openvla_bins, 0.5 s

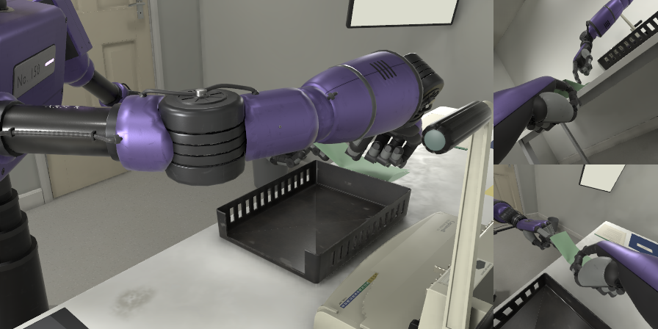R 262 22 1239, -32 81 49, 44 -33 83, 0, tips 58 136 165, 50 191 213, 9 70 112, -17 66 102, -39 66 95. L 170 25 1514, 62 78 -10, -56 54 63, 0, tips 58 -137 165, 50 -192 213, 9 -70 112, -17 -66 102, -38 -66 95. Camera 1306, -2 -92 -39

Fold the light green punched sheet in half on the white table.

169 151 80 128 136 131 0 128 128 128 128 129 128 128 128 128 128 128 128 128 128 128 128 128 128 128 128 128 0 128 128 128 128 128 128 128 128 128 128 128 128 128 128 128
